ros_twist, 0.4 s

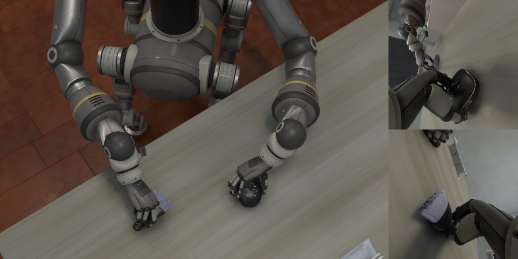R 817 79 16, 47 -8 -88, 47 86 18, 11, tips 13 26 104, 19 49 105, 5 51 105, -8 33 53, -17 33 47. L 694 329 19, 47 12 -88, -18 98 4, 58, tips 12 -6 105, 18 -76 105, 3 -76 105, -10 -71 102, -23 -70 93. Camera 1360 307 1502, -48 -9 -87, -18 98 0

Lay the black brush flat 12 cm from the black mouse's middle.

right_twist: {linear: {x: -0.002, y: 0.008, z: 0.044}, angular: {x: 0.00, y: 0.00, z: 0.00}}
right_gripper: {position: 0.000}
right_thumb: {thumb_x: 0.000, thumb_y: 0.000, thumb_z: 0.000}
right_index: {index_x: 0.000, index_y: 0.000, index_z: 0.000}
right_middle: {middle_x: 0.000, middle_y: 0.000, middle_z: 0.000}
right_ring: {ring_x: 0.000, ring_y: 0.000, ring_z: -0.005}
right_little: {little_x: -0.001, little_y: 0.000, little_z: -0.007}
left_twist: {linear: {x: 0.000, y: 0.000, z: 0.000}, angular: {x: 0.00, y: 0.00, z: 0.00}}
left_gripper: {position: 0.043}
left_thumb: {thumb_x: 0.000, thumb_y: 0.000, thumb_z: 0.000}
left_index: {index_x: 0.000, index_y: 0.000, index_z: 0.000}
left_middle: {middle_x: 0.000, middle_y: 0.000, middle_z: 0.000}
left_ring: {ring_x: 0.000, ring_y: 0.000, ring_z: 0.000}
left_little: {little_x: 0.000, little_y: 0.000, little_z: 0.000}
